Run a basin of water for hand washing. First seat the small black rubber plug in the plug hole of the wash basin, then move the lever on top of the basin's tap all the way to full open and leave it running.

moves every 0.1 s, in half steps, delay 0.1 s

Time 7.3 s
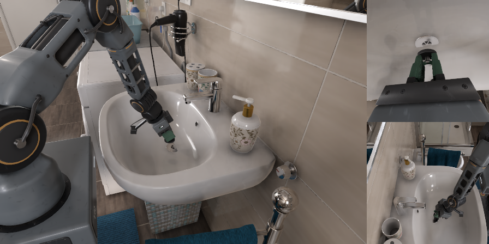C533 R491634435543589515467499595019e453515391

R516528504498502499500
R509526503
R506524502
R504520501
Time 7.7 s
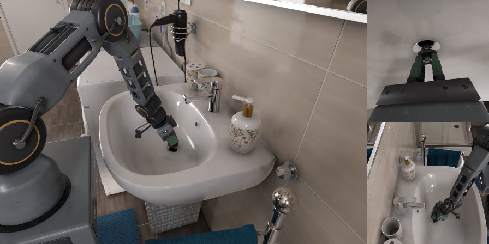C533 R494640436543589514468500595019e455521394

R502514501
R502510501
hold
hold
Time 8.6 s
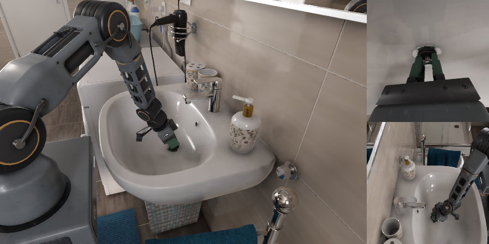C533 R494643436543589514468500595019e455523395

hold
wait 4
R500500500500500500535
hold
hold
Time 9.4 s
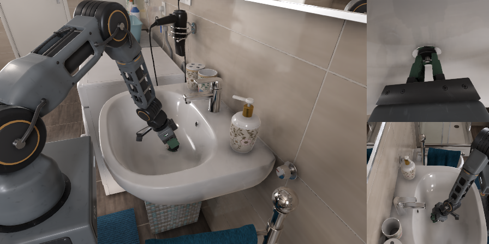C533 R494643436543589514468500595019e455523395

hold
hold
hold
hold
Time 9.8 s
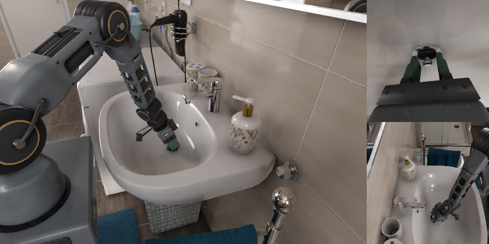C533 R494643436543589514468500595046e455523395

hold
R498496499
R494476498
R489450496501500498500
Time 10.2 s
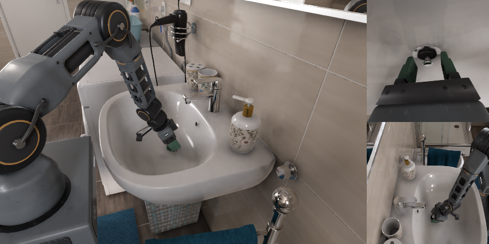C533 R494642436543589514468500595054e455521394

R486418497502500494500
R484400498503500491500
R487388502505500485500
R490386505507500479500
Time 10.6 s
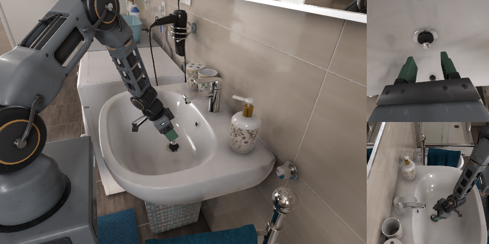C533 R491624435547587516468500595054e448506387

R491384507506500477500
R495384509507500475500
R504384512508500471500
R517386517511500470500
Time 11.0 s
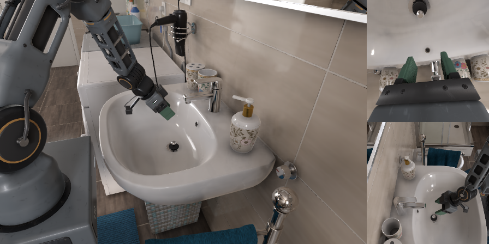C533 R489600437561576521468500595054e440494377

R546404525511502468500
R573428533511502468500
R593460538509500469500
R597482537507500475500
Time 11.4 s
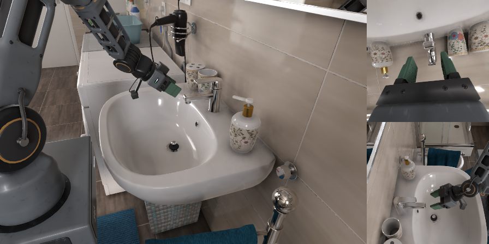C533 R500582442576559526468499595054e441493375

R588498532505500485500
R574504524503500492500
R555506518501500496500
R538508514
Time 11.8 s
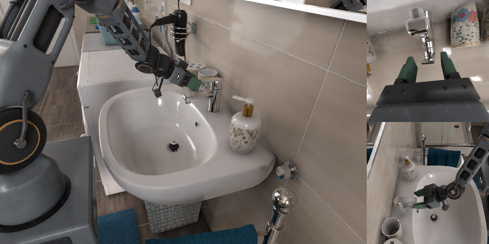C533 R517581449582550527468500595054e448499380

R521506507
hold
hold
hold
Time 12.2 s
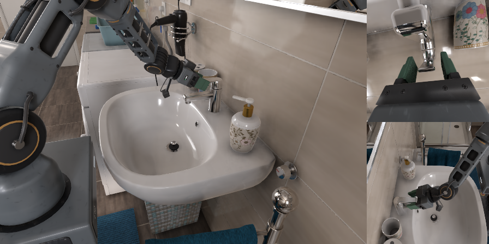C533 R521582450582550527468500595054e450501381

R500500500500500500460
R500500500500500500460
R500500500500500500460
hold
R501500498500500500460
R501500498500500500460
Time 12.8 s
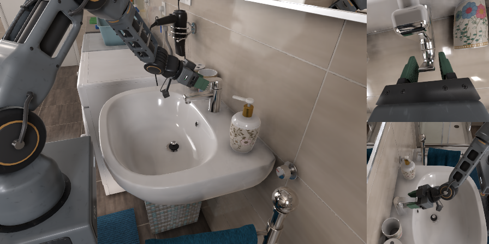C533 R521582450582550527468500595037e450501381

R500500500500500500467
hold
R500498500499500504500
R502494501497500509500
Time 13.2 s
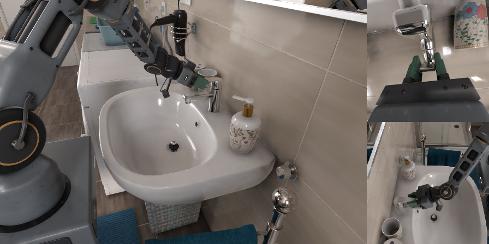C533 R521582450582550527468500595030e450501380

R503490499494500517500
R504484499491500524500
R506482500490500528500
R508480501492500529500
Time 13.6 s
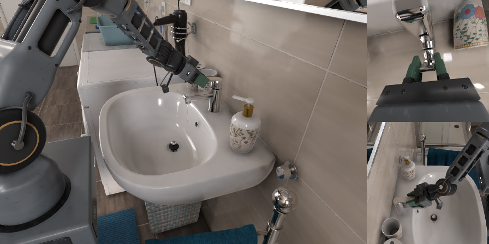C533 R522580450573564524468500595030e451499378

R510480501492500527500
R510482501493500525500
R510482501492500523500
R510484501493500519500
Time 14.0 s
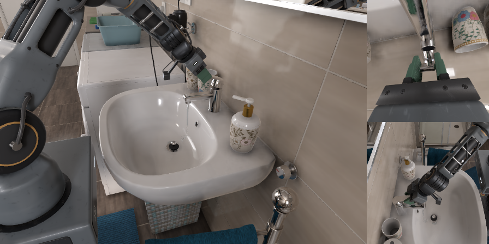C533 R523577451557580519468500595030e453500377

R508486501495500515500
R508490501497500509500
R506492502498500506500
hold
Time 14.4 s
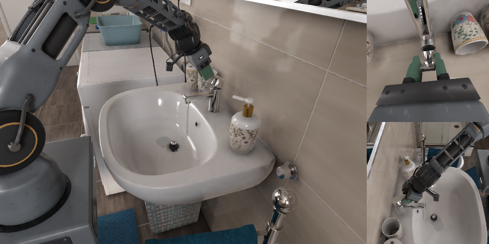C533 R524575451548586516468500595030e455502378

hold
hold
hold
R500500500
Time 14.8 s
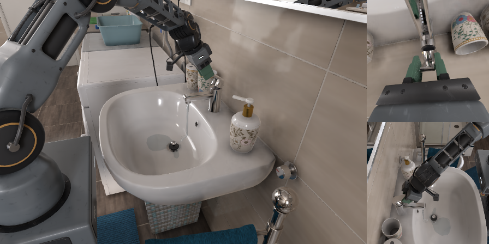C533 R524575451548586516468500595030e455502378

hold
hold
hold
hold
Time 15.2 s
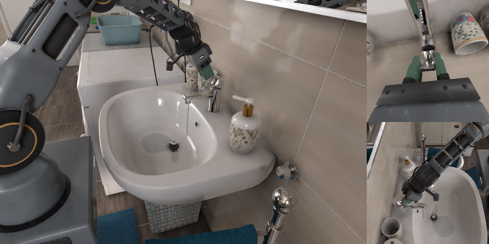C533 R524575451548586516468500595030e455502378

hold
hold
hold
R500500500500500500528
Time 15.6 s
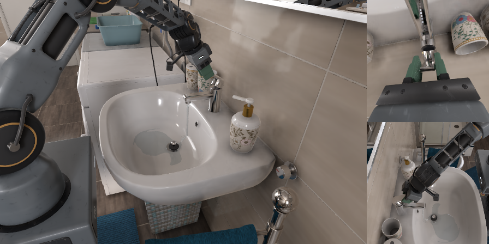C533 R524575451548586516468500595030e455502378

hold
hold
hold
hold
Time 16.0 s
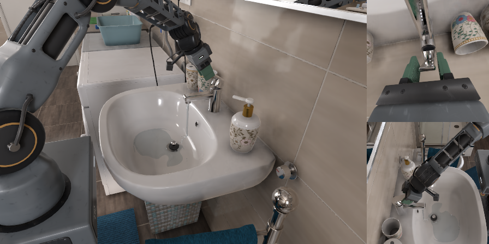C533 R524575451548586516468500595049e455502378

hold
R498498499
R487482495
R470464489
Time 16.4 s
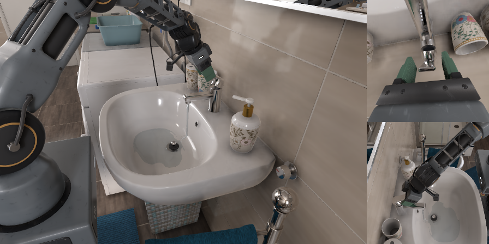C533 R524575451548587516468500595058e455501377

R444452480
R422452474
R408464471
R406478471
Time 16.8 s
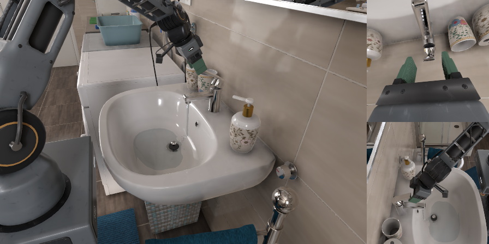C533 R511565446548586516468500595058e445491369

R424488475
R445492480
R472498490
hold
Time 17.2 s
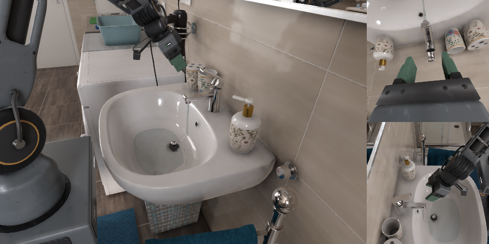C533 R497563441548586516468500595058e439486364

hold
hold
hold
hold
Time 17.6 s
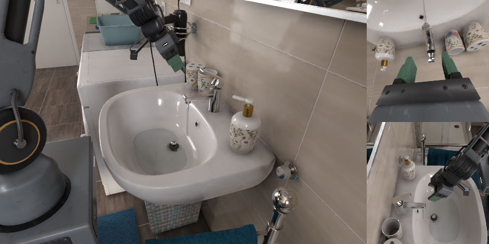C533 R496563441548586516468500595058e439486364

hold
hold
hold
hold
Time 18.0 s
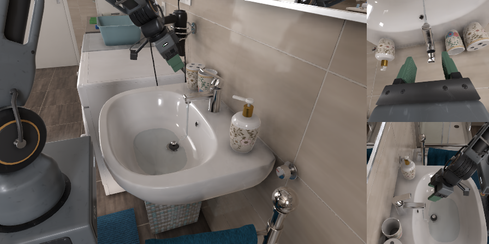C533 R496563441548587516468500595058e439486364

hold
hold
hold
hold
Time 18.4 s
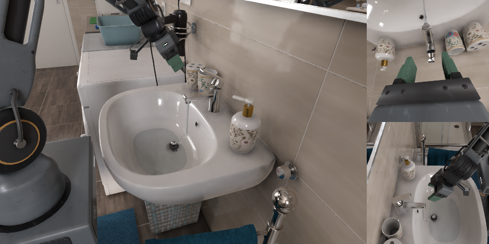C533 R496563441548587516468500595058e439486364

hold
hold
hold
hold
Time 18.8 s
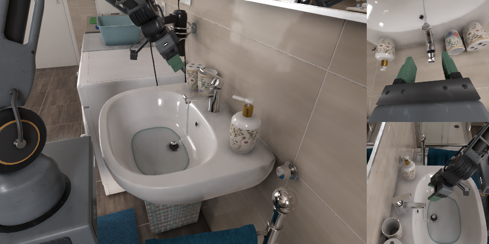C533 R496563441548587516468500595058e439486364

hold
hold
hold
hold
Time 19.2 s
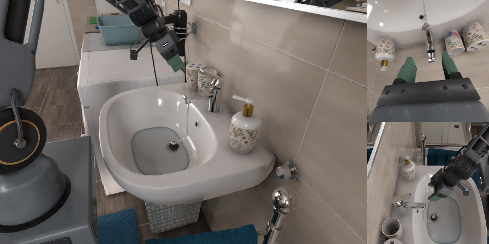C533 R496563441548587516468500595058e439486364

hold
hold
hold
hold
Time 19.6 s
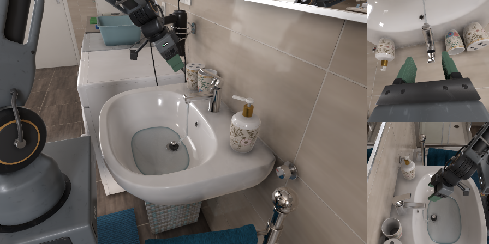C533 R496563441548587516468500595058e439486364

hold
hold
hold
hold
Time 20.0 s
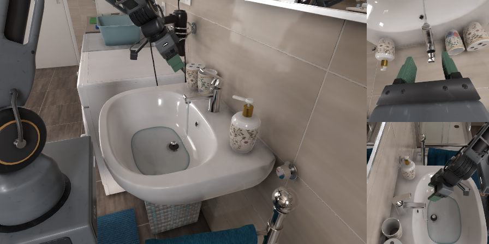C533 R496563441548587516468500595058e439486364

done
